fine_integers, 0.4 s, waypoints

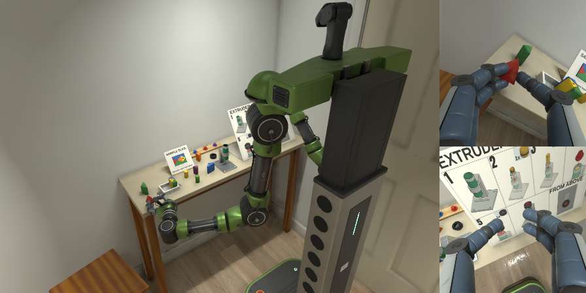R 520 -158 1066, 72 -26 -64, -34 -94 0, 28, tips 0 -23 145, 12 22 147, -12 22 147. L 489 511 870, 96 14 -23, 22 -89 39, 9, tips 0 12 144, 12 -14 146, -12 -13 146. Base. Camera -576 837 1791, 72 -47 -51, -56 -83 -3
52004,-15768,106641,26799,-4688,12520,2804,0,-2272,14519,1151,2245,14655,-1152,2238,14689,48900,51115,87010,22506,6440,18388,894,0,1249,14444,1151,-1433,14614,-1152,-1276,14573,0,0,0

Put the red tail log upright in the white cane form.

52006,-15823,106628,26804,-4685,12527,2814,0,-2262,14514,1151,2195,14652,-1152,2276,14667,51737,48251,91862,27589,9860,12081,0,0,996,14363,1151,-1208,14569,-1151,-1119,14523,-5,2,3
